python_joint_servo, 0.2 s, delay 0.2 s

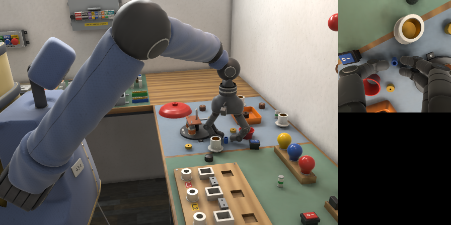R joints 141 12 -121 104 -61 44 22, 678 45 10, 0 -1 -100, -93 37 0, 23, tips 0 -24 158, 15 22 160, -15 22 160. Torso joints 246. Base. Camera 509 -975 571, -3 92 -40, 100 1 -4
arm.servo_j([2.461, 0.206, -2.108, 1.812, -1.059, 0.766, 0.378])
arm.gripper.move(0.023)
arm.move_thumb(0.000, -0.024, 0.158)
arm.move_index(0.015, 0.022, 0.160)
arm.move_middle(-0.015, 0.022, 0.160)
torso.move(0.246)
base.move(0.000, 0.000, 0.000)

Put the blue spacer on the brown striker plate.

arm.servo_j([2.460, 0.205, -2.107, 1.812, -1.058, 0.763, 0.379])
arm.gripper.move(0.015)
arm.move_thumb(0.000, -0.019, 0.158)
arm.move_index(0.015, 0.017, 0.159)
arm.move_middle(-0.015, 0.018, 0.160)
